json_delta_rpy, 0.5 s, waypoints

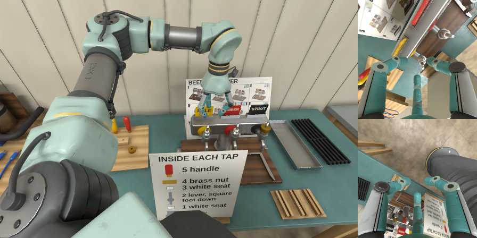R 396 -259 369, 0 0 -100, -79 62 0, 35, tips 0 -25 147, 22 13 147, -22 13 146. L 501 310 285, 0 0 -100, 40 -92 0, 47, tips 0 32 146, 27 -16 146, -27 -16 146. Base. Head 45 42. Camera 85 59 669, 52 53 -67, 71 -71 0

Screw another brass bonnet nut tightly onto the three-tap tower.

{"right": {"position": {"x": -0.1, "y": 0.8, "z": 0.2}, "rotation": {"roll": -0.1, "pitch": 0.0, "yaw": 0.0}, "thumb": {"thumb_x": 0.0, "thumb_y": -0.1, "thumb_z": 0.0}, "index": {"index_x": 0.0, "index_y": 0.1, "index_z": 0.0}, "middle": {"middle_x": -0.4, "middle_y": 0.3, "middle_z": 0.2}}, "left": {"position": {"x": -115.6, "y": 140.0, "z": -38.8}, "rotation": {"roll": 0.1, "pitch": 0.6, "yaw": 37.1}, "thumb": {"thumb_x": 0.0, "thumb_y": 0.1, "thumb_z": 0.0}, "index": {"index_x": 0.1, "index_y": -0.2, "index_z": -0.1}, "middle": {"middle_x": -0.2, "middle_y": -0.2, "middle_z": 0.0}}}
